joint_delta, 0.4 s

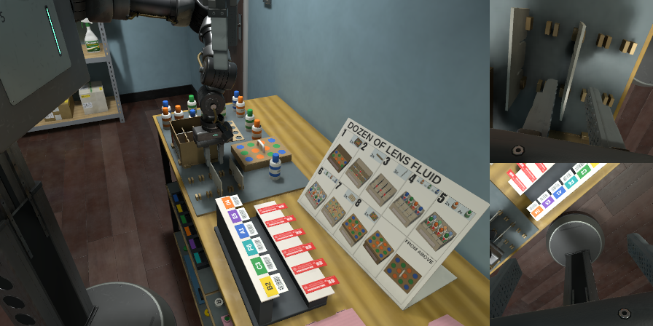R joints 151 -3 -146 91 -28 59 -173, 521 -82 562, 0 0 -100, 0 -100 0, 110. L joints 80 35 -115 109 -63 -18 -81, 426 250 110, 0 0 -100, -89 -45 0, 30. Torso joints 888. Base. Camera 599 -632 730, -7 81 -58, 100 9 1

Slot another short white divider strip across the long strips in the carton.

L494501499494506496494486 B500500500
